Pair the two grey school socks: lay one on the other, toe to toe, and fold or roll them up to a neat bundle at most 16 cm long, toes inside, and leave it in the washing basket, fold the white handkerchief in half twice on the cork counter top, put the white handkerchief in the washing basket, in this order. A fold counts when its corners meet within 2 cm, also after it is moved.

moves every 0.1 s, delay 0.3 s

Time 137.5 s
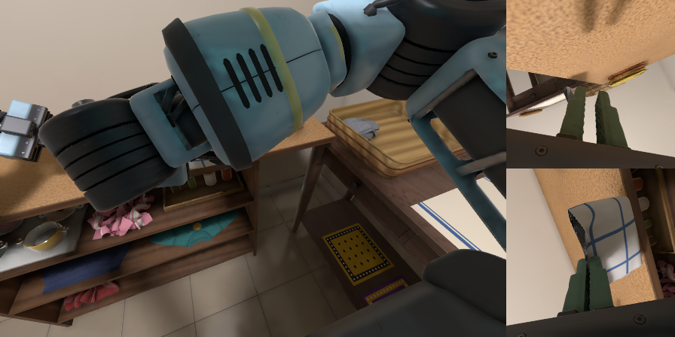C545 R468555325487554583508584447002e546509308 L411566338583549525507446584013e388542250 E481545

hold
hold
hold
R515499505499505500500
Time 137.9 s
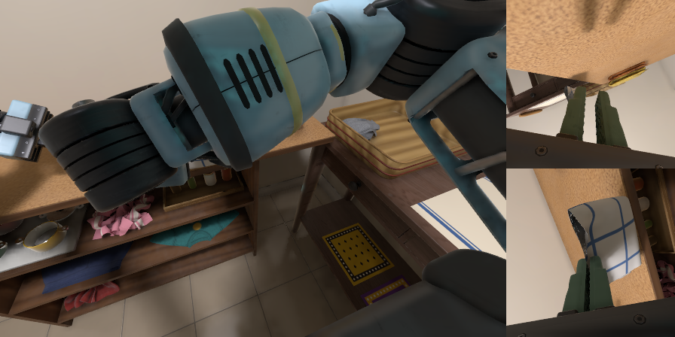C545 R468555325487554583508584447002e546509308 L411566338583549525507446584013e388542250 E481545

R532497511499511500500
R546496515499515500500e523486499
R554495517500518500500e528482497
R557494518500520500500e532489500
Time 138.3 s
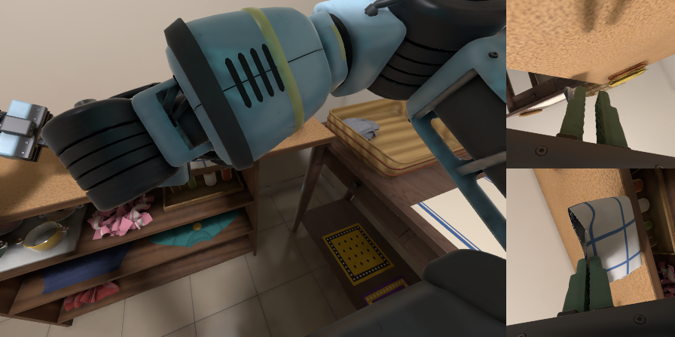C545 R473555327492554584505584446002e550509309 L411566338583549525507446584013e388542250 E481545

R558495518499520500500
R559496518499520500500
R559496517499520500500
R558495517499520500500
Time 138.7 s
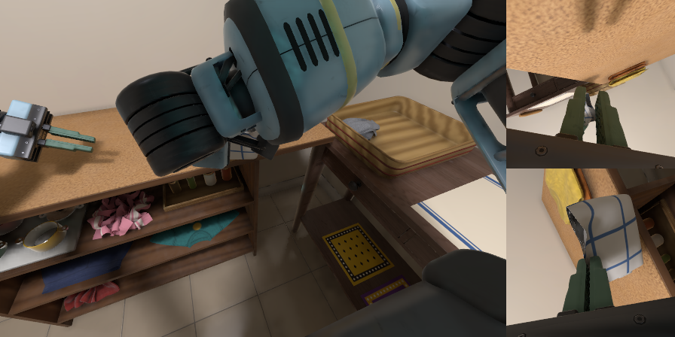C545 R493552334511554583492584446002e559504309 L411566338583549525507446584013e388542251 E481545

R557494517499520500500
R557495516499519500500e534500495
R557495516500519500500
R557495516500520500500
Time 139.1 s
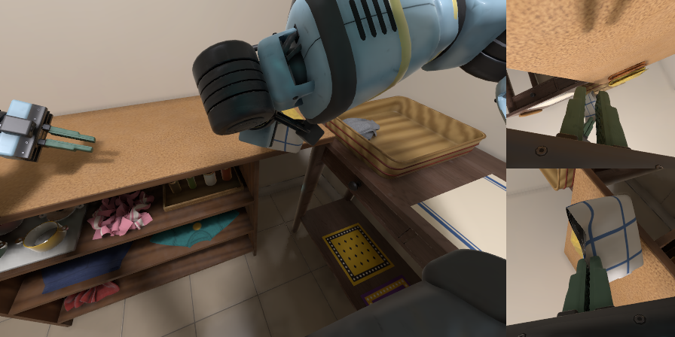C545 R522550343537556574473583450002e579505309 L411566338583549525507446584013e388542250 E481545

R556495516499520500500
R556495515499519500500
R556495514500519500500
R555496515500520500500
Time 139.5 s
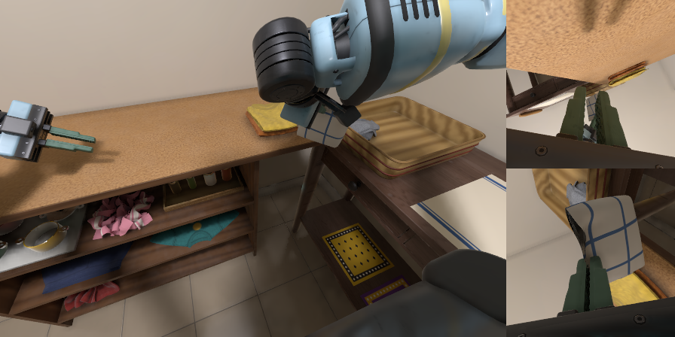C545 R547548350557557559460582460002e593506307 L411566338583549525507446584013e388542250 E481545

R555497515499520501500
R554500515499517501500e518503492
R554504516499514502500e520508493
R554507517500511503500e522512493
